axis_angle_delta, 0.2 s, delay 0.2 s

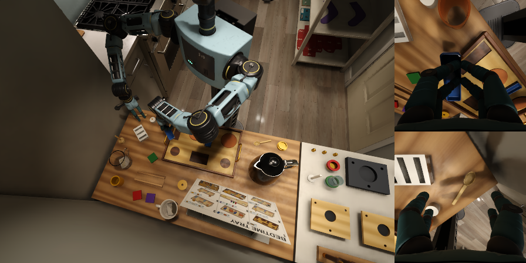R 444 -261 70, 0 0 -100, -19 -98 0, 110, tips 19 -63 131, 19 63 131, -19 64 131, -19 -63 131. L 380 -17 110, 0 -1 -100, -96 29 0, 0, tips 19 6 130, 19 -7 130, -19 -6 131, -19 7 131. Base. Camera 511 469 1035, -22 -34 -92, -71 70 -9

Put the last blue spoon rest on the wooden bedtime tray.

right position: 0.0 0.0 0.0; gripper: 11.0; thumb: 0.0 0.0 0.0; index: 0.0 0.0 0.0; middle: 0.0 0.0 0.0; ring: 0.0 0.0 0.0
left position: -2.1 0.8 -0.6; rotation: 0.01 0.00 -1.00 38.0; thumb: 0.0 -1.3 -0.7; index: 0.0 2.2 -1.3; middle: 0.0 2.2 -1.3; ring: 0.0 -2.3 -1.4
base: 0.0 0.0 0.0
